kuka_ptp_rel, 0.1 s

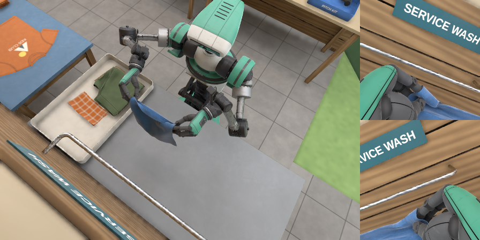R joints 107 53 -62 111 57 -57 108, 591 -82 463, 46 78 -42, 89 -41 21, 0, tips 15 45 122, 20 54 125, 5 53 124, -12 48 122, -28 50 109. L joints 75 29 -16 112 43 -80 82, 590 118 466, 48 -78 -41, -88 -42 -22, 0, tips 15 -52 119, 23 -57 126, 3 -52 124, -13 -49 122, -28 -51 110. Torso joints 195. Base. Camera 859 286 1234, -36 -19 -91, -57 82 6

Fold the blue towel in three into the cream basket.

R: PTP_REL {A1 0.02, A2 0.09, A3 -0.03, A4 0.00, A5 0.07, A6 0.07, A7 -0.06}
R: GRIP(0.1)
